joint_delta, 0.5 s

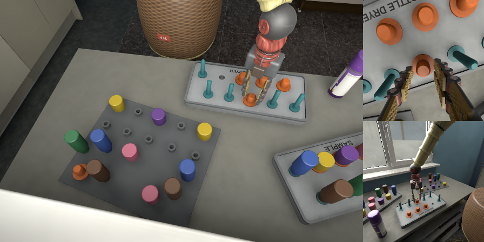R joints -48 24 37 87 1 31 57, 408 428 67, 0 1 -100, 16 99 1, 40. Torso joints 337. Base. Camera 932 406 711, -46 -22 -86, -37 93 -4

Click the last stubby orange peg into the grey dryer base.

R572443472521503562405503 B500500500
